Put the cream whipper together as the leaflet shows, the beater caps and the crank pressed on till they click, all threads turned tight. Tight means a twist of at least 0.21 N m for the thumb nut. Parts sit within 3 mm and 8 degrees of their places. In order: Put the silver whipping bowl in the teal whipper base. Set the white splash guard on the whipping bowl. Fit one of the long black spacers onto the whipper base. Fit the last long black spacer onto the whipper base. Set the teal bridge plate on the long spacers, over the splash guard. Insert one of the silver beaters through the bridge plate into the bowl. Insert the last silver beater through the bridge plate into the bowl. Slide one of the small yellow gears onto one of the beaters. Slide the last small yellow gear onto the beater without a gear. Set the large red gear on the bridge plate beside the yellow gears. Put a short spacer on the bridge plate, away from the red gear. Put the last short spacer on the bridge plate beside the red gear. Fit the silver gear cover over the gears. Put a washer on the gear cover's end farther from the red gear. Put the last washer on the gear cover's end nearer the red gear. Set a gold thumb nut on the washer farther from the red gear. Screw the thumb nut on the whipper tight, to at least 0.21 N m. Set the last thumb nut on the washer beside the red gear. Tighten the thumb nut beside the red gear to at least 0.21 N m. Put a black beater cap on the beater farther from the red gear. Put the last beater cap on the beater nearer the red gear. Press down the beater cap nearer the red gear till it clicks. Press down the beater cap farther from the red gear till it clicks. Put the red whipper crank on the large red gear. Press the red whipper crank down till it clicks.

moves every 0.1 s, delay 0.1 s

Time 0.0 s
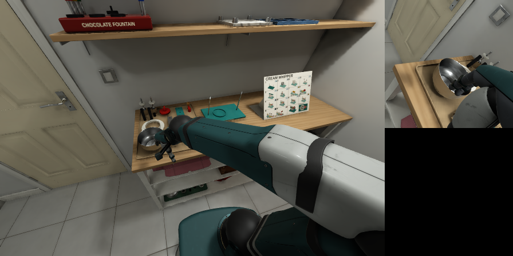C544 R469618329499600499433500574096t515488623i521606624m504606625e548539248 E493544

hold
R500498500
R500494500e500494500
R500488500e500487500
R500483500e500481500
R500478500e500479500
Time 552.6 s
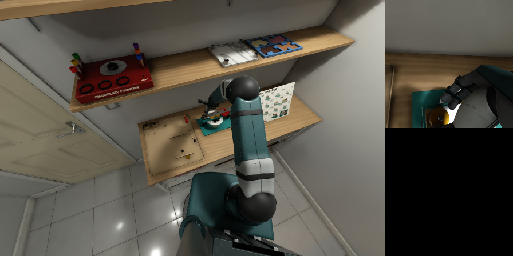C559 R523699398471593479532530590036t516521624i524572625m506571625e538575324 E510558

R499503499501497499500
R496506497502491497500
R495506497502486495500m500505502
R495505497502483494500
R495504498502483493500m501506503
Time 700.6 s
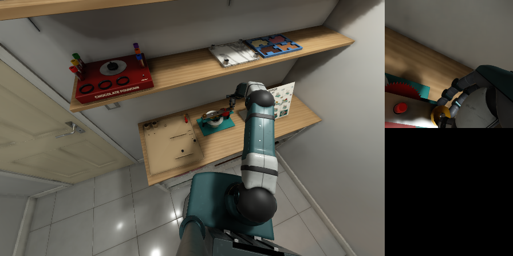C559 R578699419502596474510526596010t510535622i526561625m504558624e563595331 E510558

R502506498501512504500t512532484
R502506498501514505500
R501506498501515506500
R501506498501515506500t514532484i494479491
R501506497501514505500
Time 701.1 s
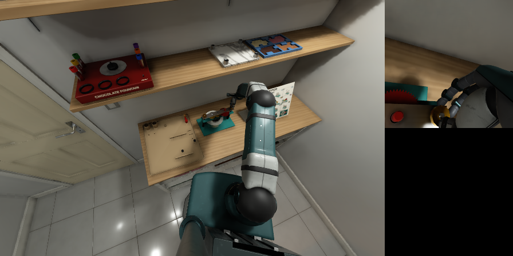C559 R578699419490597476526526593009t509535622i526560625m504558624e563594331 E510558

R500506497501510504500
hold
R497506499t517532484i493479490m502487493
Rt510530485i494483492m502486492
hold
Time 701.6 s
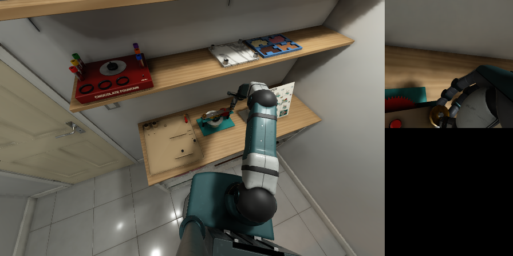C559 R579699419483596479537527589008t509536621i525560625m504557623e564594331 E510558

R496506498501505502500
R495506499501509503500
R495506499501511504500
R495506499501512504500
R495506499502512504500t510531485i495483493m495483491
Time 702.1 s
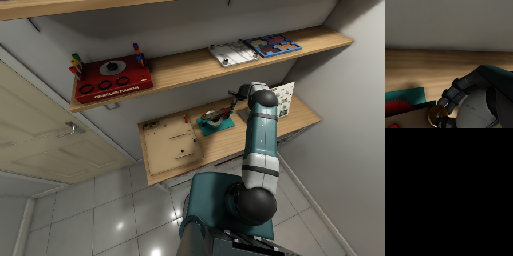C559 R579699419477595481545528585009t509535622i525560625m510558624e564593330 E510558

R495506499502512504500
R496507498502512505500
R497507498501511504500t515530486i497482493m499484492
R497507498501507503500
hold
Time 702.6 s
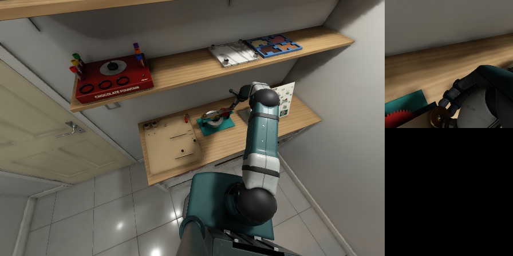C559 R579699419466594489559530575007t504537620i523560625m505557623e565592330 E510558

Rt514529486i496482492m499485492
hold
R500501501500500500500
hold
hold
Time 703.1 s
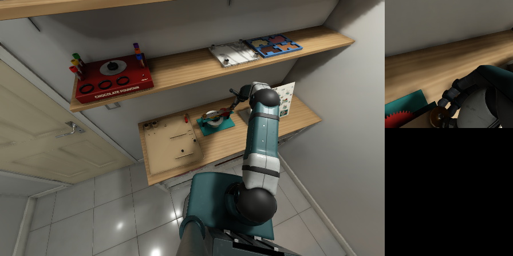C559 R580699418466593489560531574006t504537620i524560625m505557623e565592329 E510558

hold
R501500500500500500500
hold
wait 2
Rt514529487
Rt513525490i497485494m500489494
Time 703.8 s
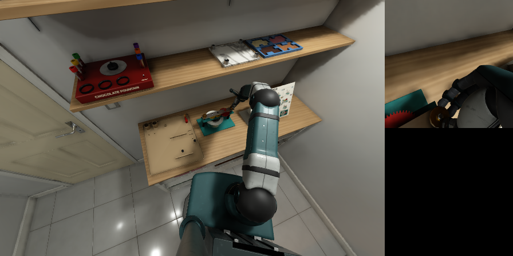C559 R580699418466593489560531574006t504537621i524560625m505557623e566592329 E510558

R501500500t511509499i498497498m501500499
Rt508490503i499509500m501512501
Rt508484503i499512500m501515501
R498501501t510482503i500512501m500514502
Rt508485502i500506501m500507501
Rt506490500m500502500
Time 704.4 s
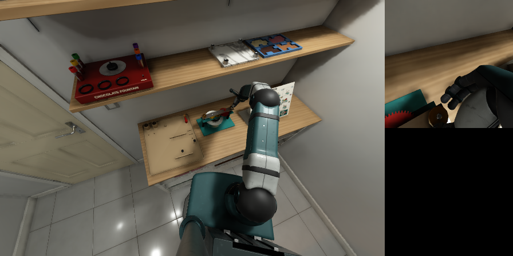C559 R579699418466593489560531574036t515522624i524572625m506572625e565592329 E510558

Rt500499500
Rt498504500
Rt497505500
hold
hold
hold
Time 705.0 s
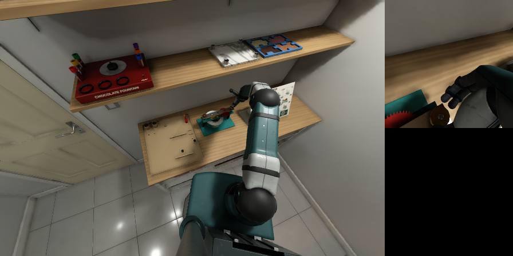C559 R579699418466593490560530574037t515521624i524573626m506573625e565592329 E510558

hold
R499498499502498499500
R497497499504494497500
R496495499505489494500
R496495499505486492500
R497495499505485491500
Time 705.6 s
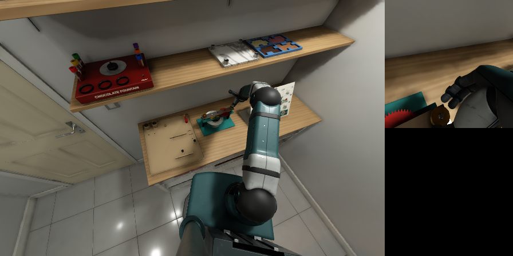C559 R579698418471595491555524580037t515521624i524573626m506573625e564589329 E510558

R498495499506485491500
R498495499506485490500
R498495499505485490500
R498495499505486490500
R498495500505487490500
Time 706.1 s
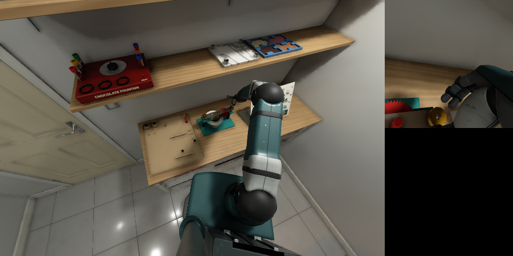C559 R578695418490599496533507594037t515521624i524573626m506573625e563583327 E510558

R498498499503492494500
R499500500501497498500
R500500500
R499500500
R499498500
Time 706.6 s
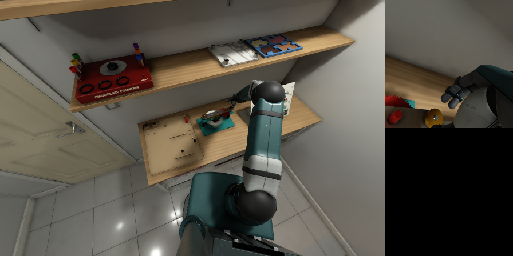C559 R578694418500600500521500598037t515521624i524573626m506573625e562581326 E510558

R500492500
R500487500
R500490500
hold
hold
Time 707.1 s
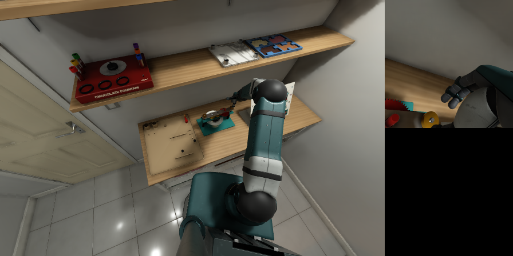C559 R578690418500600500521500598037t515521624i524573626m506573625e562579325 E510558

hold
hold
R501500499
Rt500497501i500504501m500496498
Rt500487502i498515502m499481487
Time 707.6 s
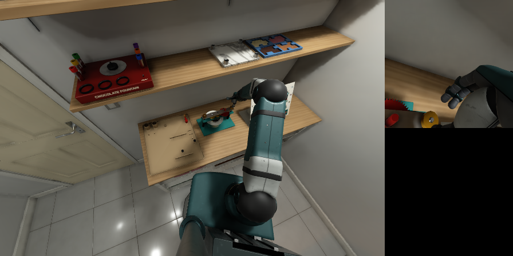C559 R578690418500600500521500598037t515521624i524573626m506573625e562579325 E510558

Rt500476501i496526500m499473470
Rt500472498i495526497m500476461
Rt500479497i494518496m501489467
Ri495508497m501497482
Rm500499493
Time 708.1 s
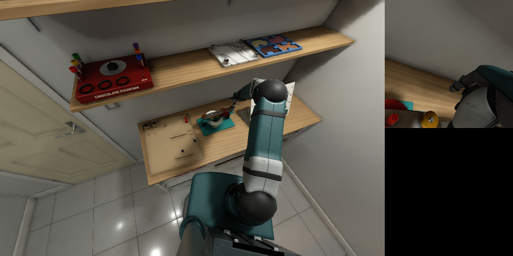C559 R578690418500600500521500598069t515490624i517604624m506543581e562579325 E510558

Rm500500495
Rm500501496
hold
hold
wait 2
R490496493500499500500t500513502i500486502
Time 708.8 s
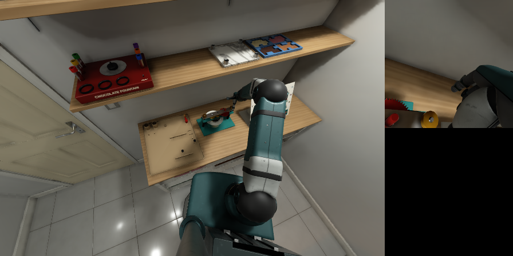C559 R578690418500600500521500598072t515488623i515605624m506544574e562579325 E510558

R479494484500497500500t500517502i500482502
R469500476500495500500t500515501i500484501
R463509471500494500500t500510500i500489500
R460514469500494500500t500509500i500489500
R459516468500493500500t500512500i500488500
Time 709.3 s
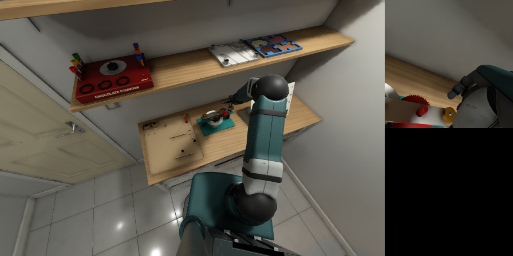C559 R566691409500600500515500599045t515505625i515586625m506544574e557572322 E510558

R459515468500493500500t500510500i500488500
R458515469499493500500t500509500i500489500
R458514469499492500500t500509500i500494500
R458515468499492500500t500509500i500496500
R458515468500492501500t501508498i501488497m500500499
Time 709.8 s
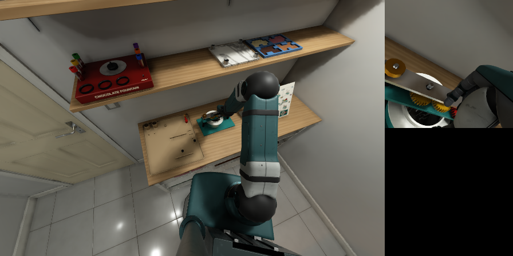C559 R545699391501600500501500600022t515519625i515570626m506544574e547569321 E510558

R457515468500491501500t500504500i500498500m500500501
R457515468499490500500t500510498i501491498m500500499
R457515468499490500500t499498500i499504501m500500501
R457515469500490501500t499498500i499504500
R457515468500490501500t500496501i499506501
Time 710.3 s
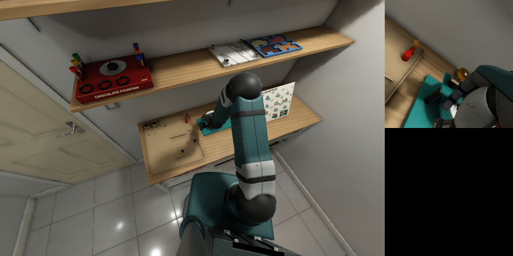C559 R523707374501600500484500599007t515530624i516561624m506544574e535570321 E510558

R458515467500489500500
R458514468500488500500
R457514468500488500500
R457515467499488500500
R458514467499488500500
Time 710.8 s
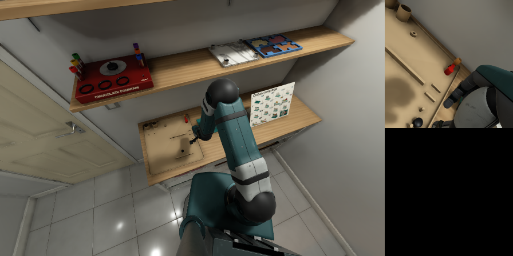C559 R501715357501600501464500593014t515526625i515567625m506544575e519575320 E510558

R459514469500488501500
R463514472500489501500
R469514476500491501500
R478517483500494501500
R486519489500496500500
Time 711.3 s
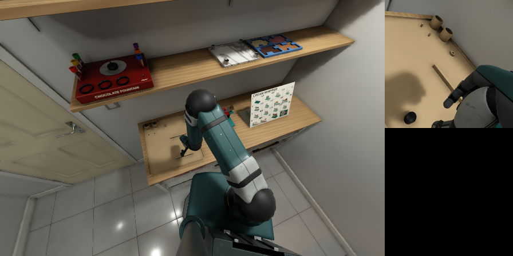C559 R482722343500600500446500584014t515526625i515567625m506544575e504582316 E510558

R493513494
R498505498
hold
hold
R500508500
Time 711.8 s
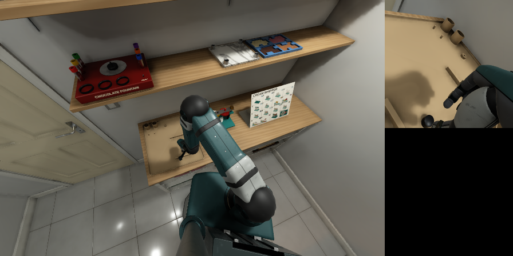C559 R479728340500600500443500582014t515526625i515567625m506544575e500587316 E510558

R500517499
R500520499
R501519500
R501515500
R500511500
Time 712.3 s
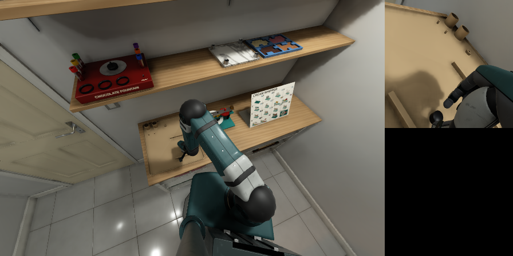C559 R479735340500600500443500582014t515526625i515567625m506544575e499595318 E510558

R500506500
hold
hold
Rt500506500i500495500
hold
Rt500506500i500495500
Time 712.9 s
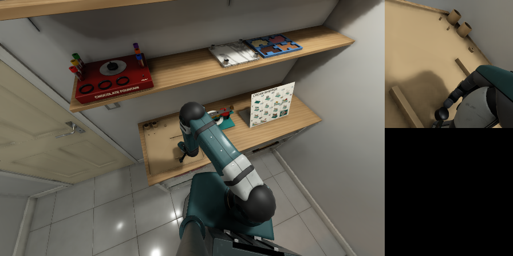C559 R479738340500600500443500582013t515527625i515567625m506544575e498598318 E510558

Rt500506500i501495500
Rt500504500i500499500
Rt500505499i500496499m500500499
Rt501508497i501492497m500500497
R499501500t501510496i502491497
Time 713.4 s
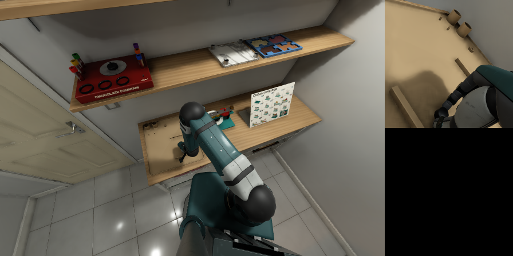C559 R479738340500600500443500582007t515531625i515563626m506544574e498597318 E510558

Rt501511496i502490497m500500497
Rm500500497
Rm500500497
Rm500500497
hold
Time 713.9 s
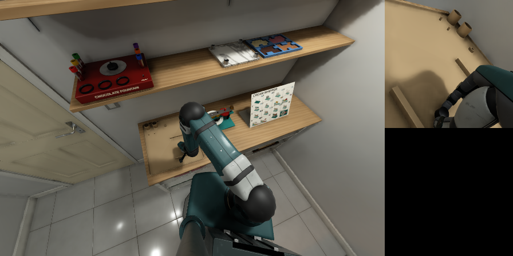C559 R479739340500600500443500582005t516533624i516561625m506544570e498598318 E510558

Rt501510498m500500497
hold
R500498500m500500497
R501488500
R501475501500501500500m500500497
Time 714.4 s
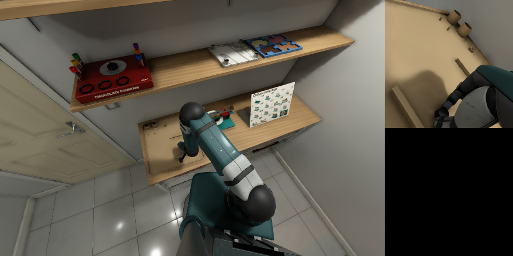C559 R479738340500600500443500582005t516533625i516561625m506544566e498597318 E510558

R504463504500502500500
R508455508500503500500
R514453514500505500500
R520455521500507500500
R526462528500509500500
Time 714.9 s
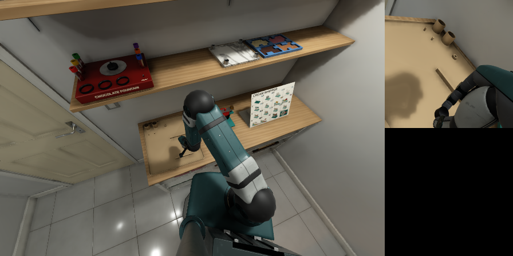C559 R482719343500600500447499585005t516533625i516561625m507544563e505578315 E510558

R531469533499510499500
R535476537499511499500
R537482539500512500500
R539485540501512500500
R540486541500511500500
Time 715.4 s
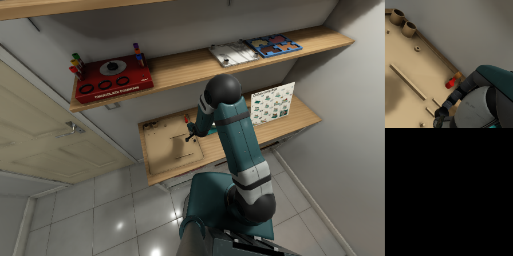C559 R498703360500600500464500593005t516533625i516561625m507544563e520565314 E510558

R540486541500510499500
R539486540500510499500
R539486540500510500500
R540486540501509500500
R539487538501508500500
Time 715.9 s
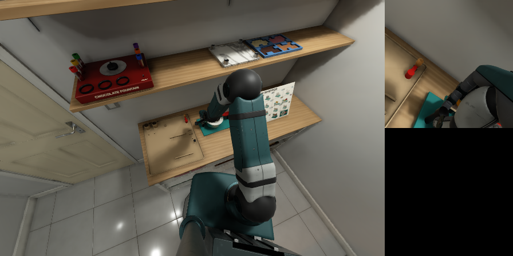C559 R517696382500600499483501598005t516533625i516561625m507544563e533564316 E510558

R536488536500507500500
R532490532500506500500
R527494527501505500500
R519503518501503500500
R511511510500502500500
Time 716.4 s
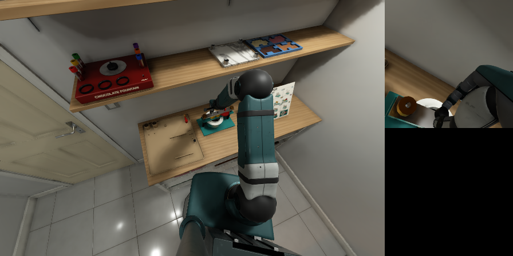C559 R534690400500600500496500600005t516533625i516561625m507544563e542566319 E510558

R506510504
R503504501
hold
hold
R499500500
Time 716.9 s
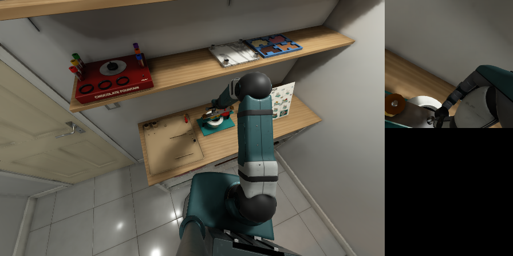C559 R538693403500600500497500600005t516533625i516561625m507544563e544570322 E510558

hold
R500501500
R500503499
R500504499
R500505499
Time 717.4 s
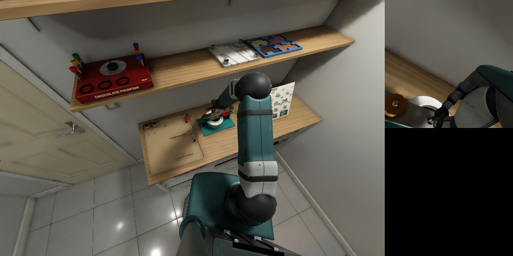C559 R537694403500600500497500600005t516533625i516561625m507544563e543570322 E510558

R500505499
R500505499
R500505500
R500505500
R500506500
